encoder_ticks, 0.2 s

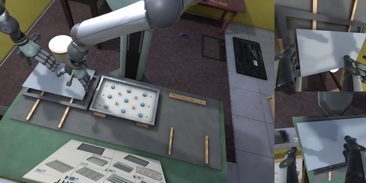R joints 102 87 -116 117 -69 2 27, 390 -417 907, 5 19 -98, -3 98 19, 126, tips 0 -76 145, 23 74 147, 0 73 147, -23 73 146. L joints 106 -14 -120 89 -39 8 -74, 444 -214 922, 5 -30 -95, -1 -95 30, 126, tips 0 76 145, 23 -74 146, 0 -74 147, -23 -74 147. Torso joints 766. Base. Camera 791 114 1608, -48 -1 -88, -21 97 11
3203,3036,731,3375,1261,2074,2360,126,0,-76,145,23,74,147,0,73,147,-23,73,146,3252,1894,677,3057,1599,2144,1210,126,0,76,145,23,-74,146,0,-74,147,-23,-74,147,766,0,0,2048

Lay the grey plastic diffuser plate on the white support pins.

3205,3063,744,3341,1270,2160,2311,126,0,-76,144,23,74,146,0,74,147,-23,74,147,3252,1894,677,3059,1600,2142,1211,126,0,76,145,23,-74,147,0,-74,146,-23,-74,146,766,0,0,2048
